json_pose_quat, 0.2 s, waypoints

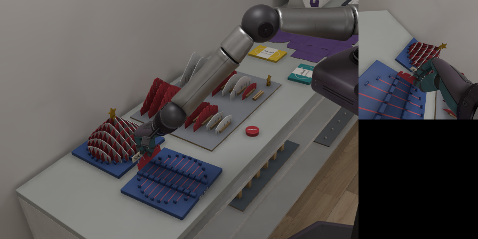R 398 611 88, 11 -5 -99, 91 40 8, 0, tips 15 39 124, 24 53 126, 7 52 126, -10 41 61, -22 41 55. Base. Camera -657 1034 997, 73 -38 -57, -51 -86 -7
{"arm": {"position": [0.398, 0.611, 0.088], "rotation": [0.062, 0.546, 0.835, 0.008], "gripper": 0.000, "thumb": [0.015, 0.039, 0.124], "index": [0.024, 0.053, 0.126], "middle": [0.007, 0.052, 0.126], "ring": [-0.010, 0.041, 0.061], "little": [-0.022, 0.041, 0.055]}, "base": [0.000, 0.000, 0.000]}

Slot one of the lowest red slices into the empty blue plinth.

{"arm": {"position": [0.397, 0.610, 0.081], "rotation": [0.069, 0.526, 0.848, 0.001], "thumb": [0.016, 0.045, 0.122], "index": [0.024, 0.050, 0.125], "middle": [0.006, 0.049, 0.124], "little": [-0.021, 0.041, 0.055]}}
